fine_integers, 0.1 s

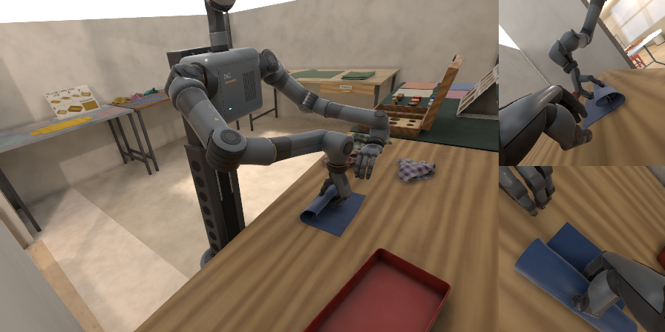R 474 -6 833, -61 -2 -80, 80 3 -61, 15, tips 17 27 123, 25 59 125, 6 59 125, -13 57 121. L 533 173 848, 2 -53 -85, -4 85 -53, 22, tips 17 -28 124, 25 -66 124, 6 -66 125, -14 -67 121. Base. Camera 749 -716 1379, -58 66 -47, 78 61 -11
47444,-606,83299,-18184,-18801,6290,1513,1663,2716,12303,2452,5850,12514,560,5908,12476,-1348,5714,12083,53320,17285,84816,-708,30126,-8680,2207,1717,-2769,12362,2527,-6619,12439,560,-6634,12460,-1434,-6666,12113,0,0,0

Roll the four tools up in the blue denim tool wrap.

47378,-612,83473,-17512,-18086,7167,35,1866,4319,11901,2357,4790,12153,560,5377,12264,-1378,5658,12060,53292,17289,84800,-721,30138,-8653,2234,1716,-2755,12364,2552,-6668,12491,560,-6652,12462,-1462,-6679,12119,0,-1,0
